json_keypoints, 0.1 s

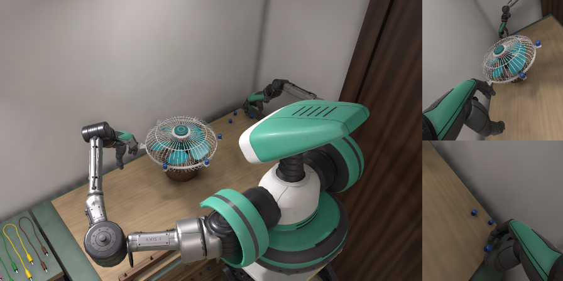R 616 -471 40, 0 1 -100, 94 34 1, 28, tips 15 25 124, 24 68 126, 6 69 126, -10 41 66, -21 39 59. L 528 235 235, 0 0 -100, -51 86 0, 60, tips 15 -9 125, 24 -84 126, 7 -84 125, -10 -40 66, -21 -40 59. Base. Camera -349 637 1159, 56 -49 -67, -64 -77 4
{"right": {"points": [615.8, -472.0, 159.7, 593.5, -479.0, 39.6, 638.7, -462.8, 39.9], "thumb": [15.1, 25.3, 124.3], "index": [23.8, 68.0, 125.6], "middle": [5.8, 68.6, 125.6], "ring": [-9.8, 40.8, 66.2], "little": [-21.0, 38.6, 59.4]}, "left": {"points": [528.3, 235.4, 354.5, 507.9, 269.7, 234.5, 548.5, 200.8, 234.6], "thumb": [15.4, -9.1, 124.5], "index": [23.7, -84.2, 125.5], "middle": [6.5, -83.8, 125.3], "ring": [-9.9, -40.2, 66.2], "little": [-21.1, -39.5, 59.4]}, "base": [0.0, 0.0, 0.000]}

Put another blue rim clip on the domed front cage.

{"right": {"points": [616.1, -472.1, 154.3, 593.7, -479.1, 34.2, 638.9, -462.8, 34.4], "thumb": [15.2, 25.2, 124.3], "index": [23.7, 67.8, 125.6], "ring": [-9.8, 40.8, 66.4], "little": [-20.7, 38.6, 59.4]}, "left": {"points": [528.3, 235.5, 354.8, 507.9, 269.9, 234.8, 548.6, 200.8, 234.9], "thumb": [15.4, -9.0, 124.5], "index": [23.6, -84.4, 125.5], "middle": [6.5, -84.0, 125.3], "little": [-20.9, -39.6, 59.5]}, "base": [0.0, -0.1, 0.000]}
